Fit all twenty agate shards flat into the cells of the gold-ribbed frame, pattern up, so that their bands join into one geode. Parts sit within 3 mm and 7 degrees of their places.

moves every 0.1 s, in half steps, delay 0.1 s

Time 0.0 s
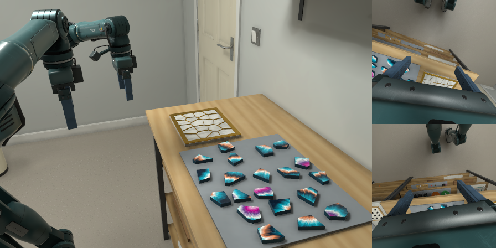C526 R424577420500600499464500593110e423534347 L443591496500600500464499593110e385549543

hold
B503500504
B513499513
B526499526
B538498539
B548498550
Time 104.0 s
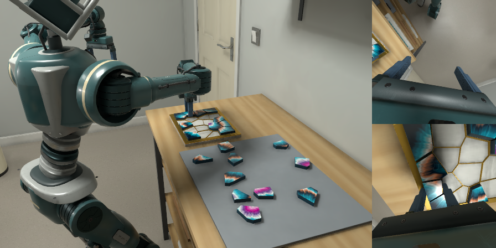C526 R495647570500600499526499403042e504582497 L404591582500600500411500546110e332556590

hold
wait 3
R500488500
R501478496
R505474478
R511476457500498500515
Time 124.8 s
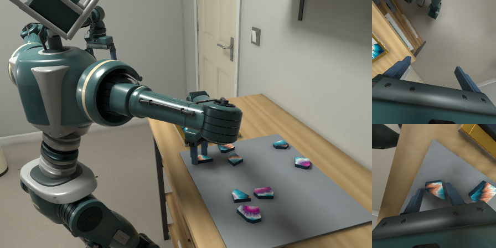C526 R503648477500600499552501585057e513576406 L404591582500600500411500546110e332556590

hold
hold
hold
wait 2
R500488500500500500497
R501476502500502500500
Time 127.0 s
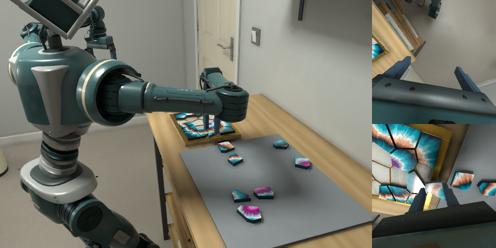C526 R517641517499600499558499418043e524580445 L404591582500600500411500546110e332557590

R513506533501550498500
R508504521500532500500
R505502512500518500500
R502502507500510500500
hold
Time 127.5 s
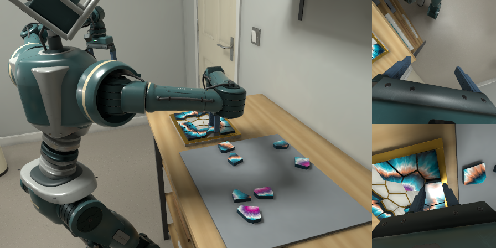C526 R520642523500600499527499404043e524582450 L404591582500600500411500546110e332557590

hold
hold
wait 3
R500504500
R500510500
R500514500
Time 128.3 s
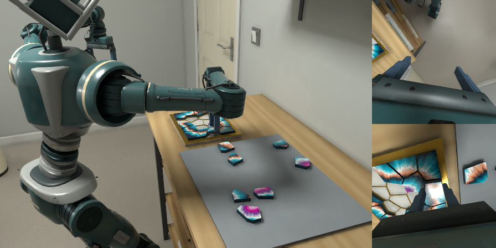C526 R520643524500600499526499403043e524582450 L404591582500600500411500546110e332557590

R500514500
R500510500
R500506500
hold
R500502500500502500507
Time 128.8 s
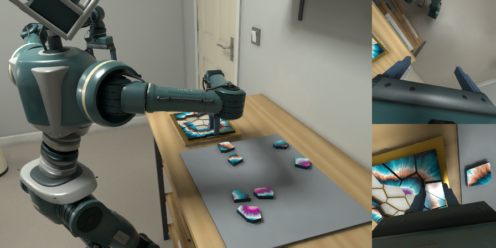C526 R520646524500600499526499403043e523583450 L404591582500600500411500546110e332557590

hold
hold
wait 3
R500488500
R501480498500496500500
R502480492500486500500
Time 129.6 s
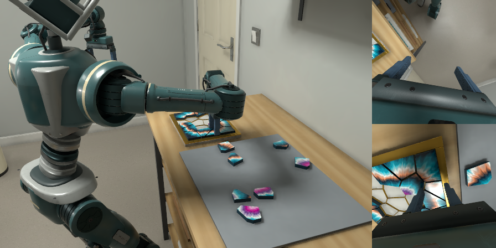C526 R520644524500600499525499403050e524582450 L404591582500600500411500546110e332557590

R505488483500472500518
R509488471500454500500
R511488464500438500500
R513488456500426500500
R515492452500418500500
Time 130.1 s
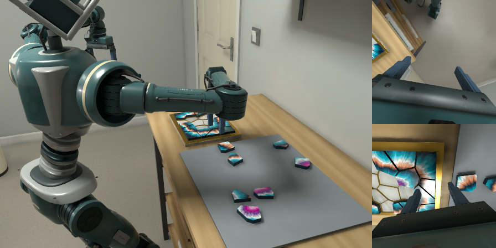C526 R522641517500600499560499420068e524580442 L404591582500600500411500546110e332557590

R515496450500416500500
R517502451500416500500
R517508451500414500500e494488452
R515512450500414500500
R514512454500422500500
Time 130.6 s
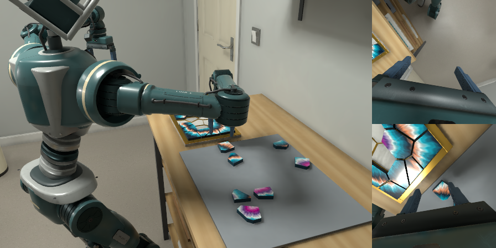C526 R525641505500600499597500476068e523579432 L404591582500600500411500546110e332556590

R513512458500430500500
R510512467500444500500
R508510475500458500500
R505506485498474499500
R502502492500486500500
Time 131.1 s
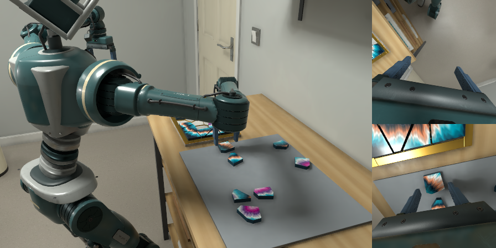C526 R528644495500600499594501535068e520578422 L404591582500600500411500546110e332556590

R501502498500494500500
R501500498
hold
hold
hold
R500508500
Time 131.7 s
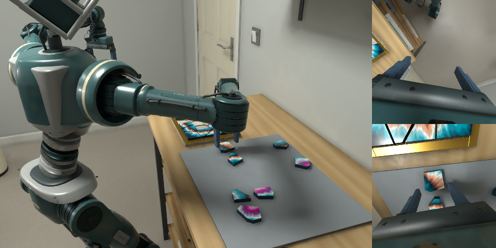C526 R528644494500600499592501539068e520578421 L404591582500600500411500546110e332556590

R500518500
R500524500
R500522500
R500514500
R500506500
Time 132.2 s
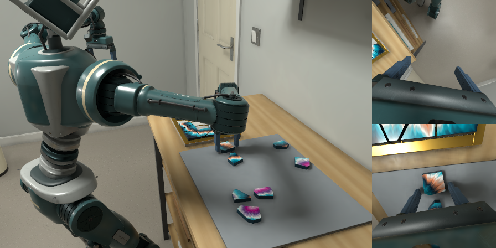C526 R528649494500600499592501539068e520579422 L404591582500600500411500546110e332556590

R499502502
hold
R500500500500500500483
hold
hold
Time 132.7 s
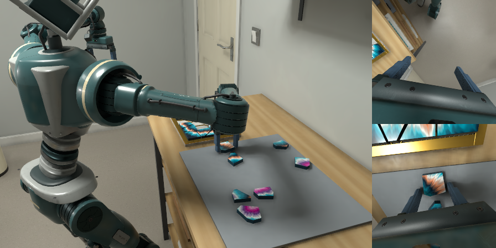C526 R528649494500600499592501539060e520579422 L404591582500600500411500546110e332556590

hold
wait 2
R500488500500500500497
R499476504
R497468522
R497468545500502500500
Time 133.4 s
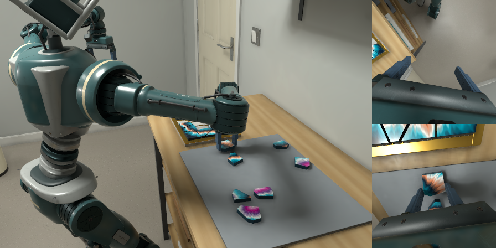C526 R528646494500600499592501539053e520579422 L404591582500600500411500546110e332556590

R495470578500504500500
R492472602500506500500
R490478622500508500500e512498617
R491484633500508500500e503498635
R490494637500508500500e490502635
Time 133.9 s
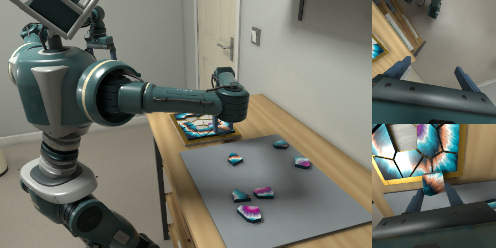C526 R527639519500600499594501534053e524579449 L404591582500600500411500546110e332556590

R490504637500508500500e477504637
R490514629501508498500
R490518614501506498500
R493516590502504499500
R496514568502504499500
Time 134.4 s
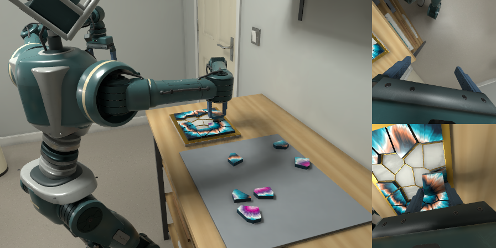C526 R524641552500600498596501528053e515580481 L404591582500600500411500546110e332557590

R499512546
R500508527
R500504513
R501502504
hold
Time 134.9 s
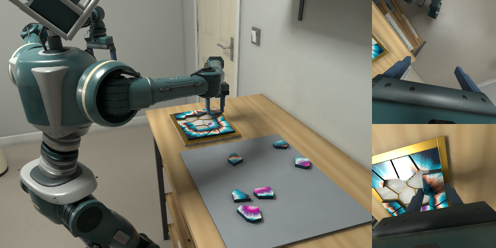C526 R524643561500600499596500526053e511581488 L404591582500600500411500546110e332557590

hold
R500500500500502500500
hold
hold
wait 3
R500506500
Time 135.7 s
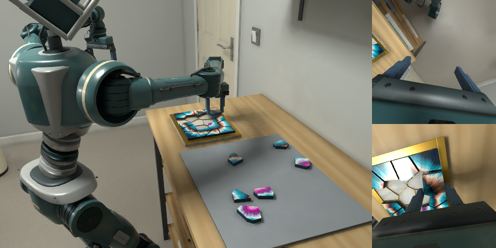C526 R524643561500600499597500526053e511581488 L404591582500600500411500546110e332557590

R500514500
R500518500
R500518500
R500512500
R500508500
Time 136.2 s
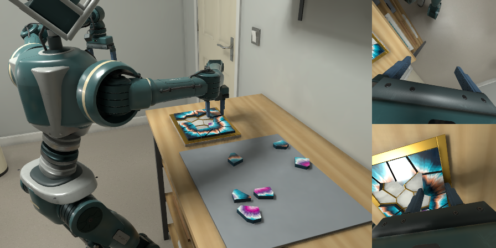C526 R524647561500600499597500526053e510583489 L404591582500600500411500546110e332557590

hold
R500502500500500500508
hold
hold
hold
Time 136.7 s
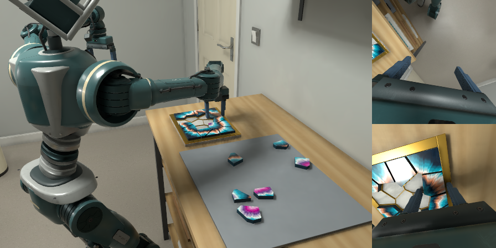C526 R524647561500600499597500526061e510583489 L404591582500600500411500546110e332557590

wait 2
R500488500
R501478496500498500500
R504474480500488500500
R506476460500474500506
R508478433500454500500
R510480411500438500500
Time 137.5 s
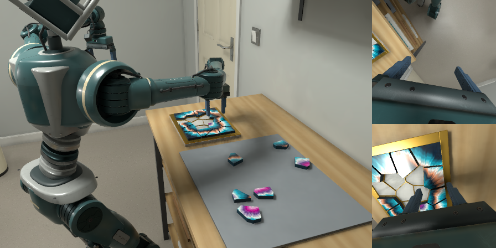C526 R525643557500600499594500534065e513581484 L404591582500600500411500546110e332557590

R514484391498428499500
R517488382498420501500
R516494379498416501500
R516498379499416502500
R515502377500416500500
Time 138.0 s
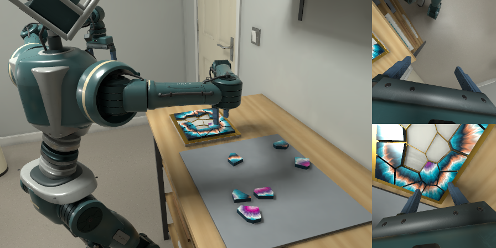C526 R528639527500600499547501588067e524578450 L404591582500600500411500546110e332557590

R517504376498416499500
R517508376498416501500
R516512379498418501500
R513516389499424502500
R511518401500432500500
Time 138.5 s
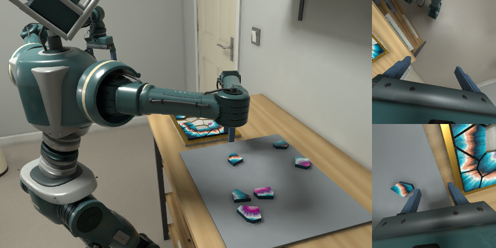C526 R532640495500600499475501597067e520577420 L404591582500600500411500546110e332557590

R509516421500446500500
R507512442498458499500
R505508464498474501500
R504504480499486502500
R502502492500494500500
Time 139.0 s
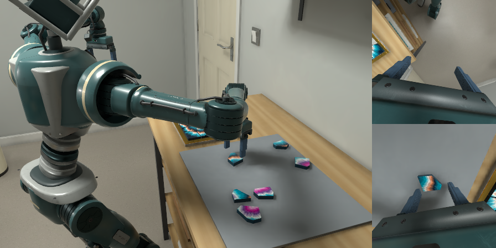C526 R533644479499600499440501580067e515576408 L404591582500600500411500546110e332557590

hold
R500500500
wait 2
R500508500
R500518500
R500522500
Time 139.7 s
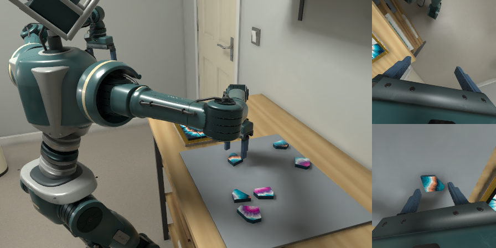C526 R534644478500600499438501579067e515576408 L404591582500600500411500546110e332557590

R500520500
R500514500
R500508500
hold
hold
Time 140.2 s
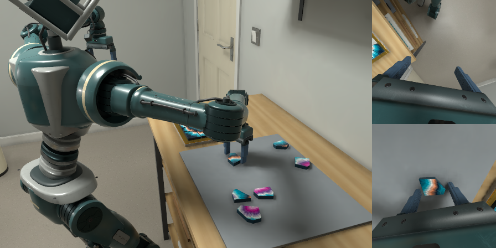C526 R534649478500600499439501579067e515576409 L404591582500600500411500546110e332557590

R500500500500500500483
hold
hold
hold
hold
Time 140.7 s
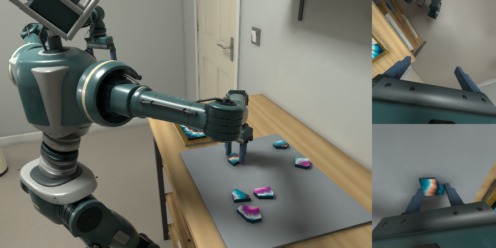C526 R534649478500600499439501579053e515576409 L404591582500600500411500546110e332557590

hold
R500500500500500500496
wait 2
R500488500
R497476503500502500500
R489468515500512500500
R479468533500526500500
R465470558499544502500e522496544
R453474578499560502500
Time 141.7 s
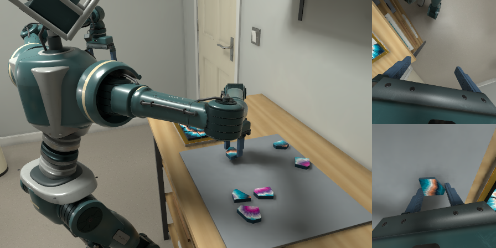C526 R531642483500600499449501586053e517576413 L404591582500600500411500546110e332556590

R442478593500572500500
R437486602500578500500
R437490604500582500500
R436496606499584502500e517506608
R434498605500584500500
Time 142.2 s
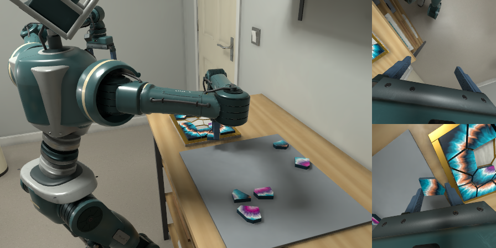C526 R517638505500600498506502600053e523578432 L404591582500600500411500546110e332556590

R437500604500582500500
R437506604502582501500
R437512602502582501500
R442514595501576498500
R449516585501568498500
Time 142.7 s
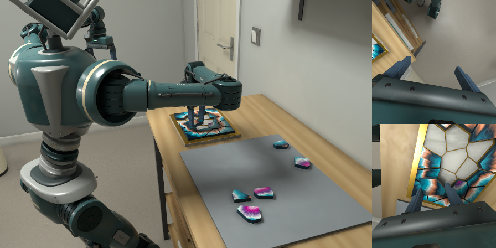C526 R501639533499600498572502569053e522580462 L404591582500600500411500546110e332556590

R458514569501556498500
R468512551502542501500
R479508533502528501500
R490504520500516500500
R495502511500508500500
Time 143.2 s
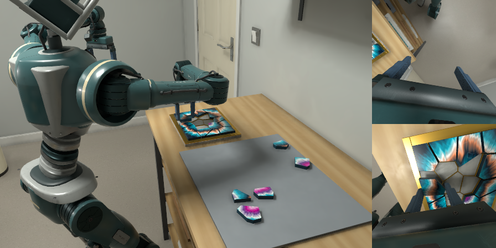C526 R491643550500600499596500529053e515584481 L404591582500600500411500546110e332556590

hold
hold
R500498500
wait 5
R500508500500502500500
R498516499
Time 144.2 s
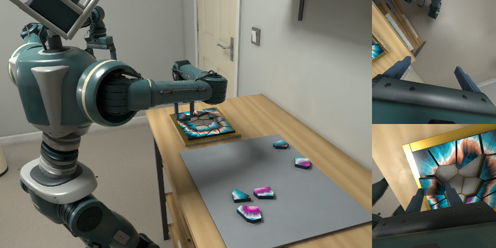C526 R490643551500600499596500527053e515584481 L404591582500600500411500546110e332556590

R498520499
R500516500
R500512500
R500508500
hold
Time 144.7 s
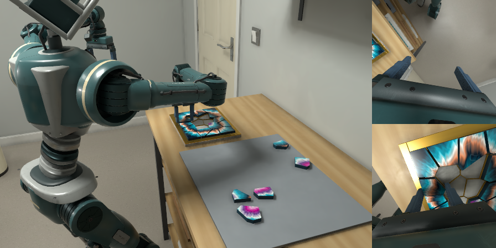C526 R490647551500600499597500526053e514586481 L404591582500600500411500546110e332556590

R500502500501500498510
R500500500501500498506
R500500500500500500500
hold
hold
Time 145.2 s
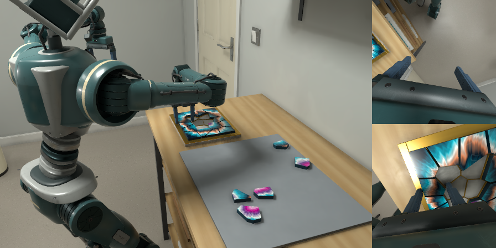C526 R490647551500600499597500526059e514586481 L404591582500600500411500546110e332556590

hold
R500490500
R501478496
R508474481500508500500
R516476463500516500500
R526478435500528500500
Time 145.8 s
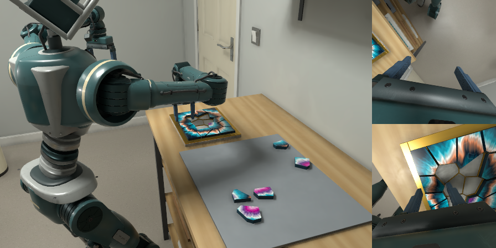C526 R491644550500600499597500524059e515584480 L403591582500600500411500546110e332556590

R535480414500536500500e535484414
R542484396499544502500e535482393
R545488386499548502500
R545494380498550501500
R543498379498550499500
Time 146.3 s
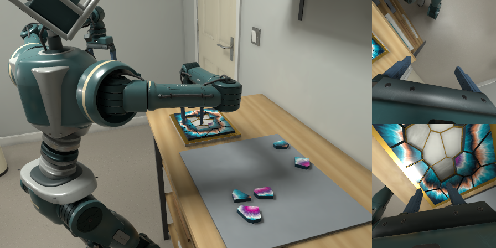C526 R501639523500600500599500486059e524580449 L404591582500600500411500546110e332557590

R543500379498550499500
R543500379498550499500
R541500379498548501500
R541502379499548502500
R541502379500550500500
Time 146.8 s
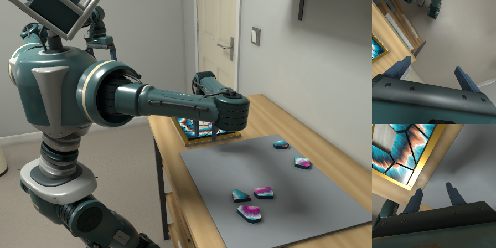C526 R510639495500600499585500448059e520578422 L404591582500600500411500546110e332557590

R540502376498550499500
R538500376498548499500
R538502376500548500500
R539506374500550500500
R536512375498550499500e416476426
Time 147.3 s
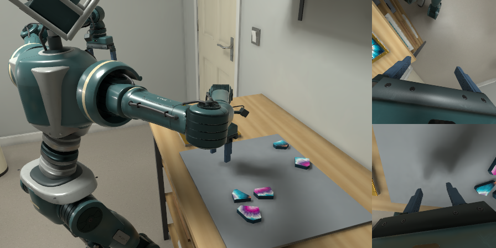C526 R520639463499600500554500416059e503571392 L404591582500600500411500546110e332557590

R531516384498546499500
R530516396498540499500
R523514417500530500500
R517512438500524500500
R509510463498516499500
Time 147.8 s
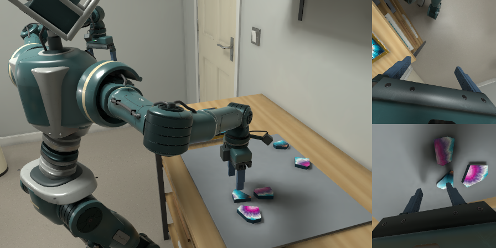C526 R528642434499600499518500402059e485565378 L404591582500600500411500546110e332557590

R506504481498508499500
R502502492
hold
hold
R500500500
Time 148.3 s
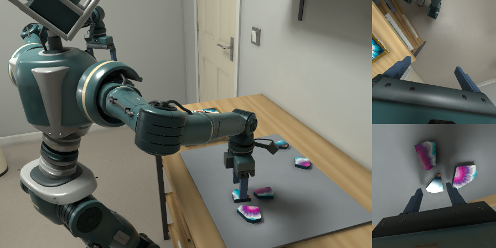C526 R529644428499600499511499401059e482564377 L404591582500600500411500546110e332557590

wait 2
R500508500
R500516500e504508501
R500520500
R502516501
R500512500
R500508500
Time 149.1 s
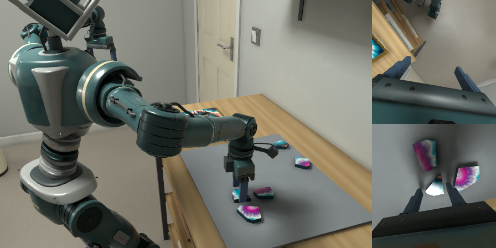C526 R529647429499600499511499401059e483565377 L404591582500600500411500546110e332557590

hold
hold
R500500500500500500483
hold
hold
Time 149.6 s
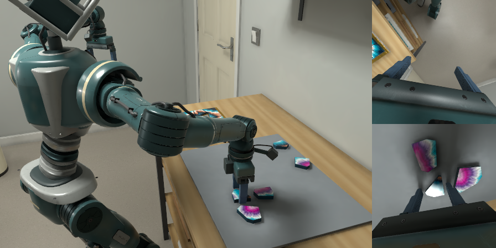C526 R529648429499600499511499401054e483565377 L404591582500600500411500546110e332557590

hold
hold
hold
R500486500
R499474504
R496468520500494500500
